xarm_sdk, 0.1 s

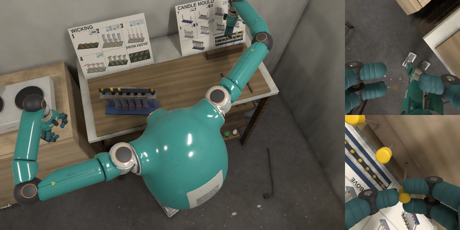R 420 -626 1033, 1 0 -100, -64 77 -1, 2, tips 0 -12 129, 12 8 130, -12 7 130. L 325 399 1124, 1 0 -100, 49 -87 0, 32, tips 0 25 129, 12 -24 131, -12 -24 131. Base. Camera -369 249 2193, 40 -25 -88, -55 -84 -2
right.set_servo_cartesian([420.0, -625.6, 1032.6, -179.6, 0.6, -140.0])
right.set_gripper_position(16)
right.move_thumb(0.0, -11.7, 128.9)
right.move_index(11.5, 8.2, 130.0)
right.move_middle(-11.5, 7.3, 130.1)
left.set_servo_cartesian([325.0, 398.9, 1123.9, 179.9, -0.3, 29.1])
left.set_gripper_position(214)
left.move_thumb(0.0, 24.9, 129.2)
left.move_index(11.5, -24.0, 130.6)
left.move_middle(-11.5, -23.9, 130.5)
base.move(0.0, 0.0, 0.0)

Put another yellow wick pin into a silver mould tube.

right.set_servo_cartesian([420.0, -625.6, 1041.6, -179.6, 0.6, -140.0])
right.set_gripper_position(0)
right.move_thumb(0.0, -8.7, 127.4)
right.move_index(11.5, 5.5, 129.1)
right.move_middle(-11.5, 4.3, 129.1)
left.set_servo_cartesian([324.9, 399.0, 1123.9, 179.9, -0.3, 29.1])
left.move_thumb(0.0, 25.7, 129.1)
left.move_index(11.5, -23.9, 130.7)
left.move_middle(-11.5, -24.6, 130.8)
base.move(-0.1, -0.2, 0.0)
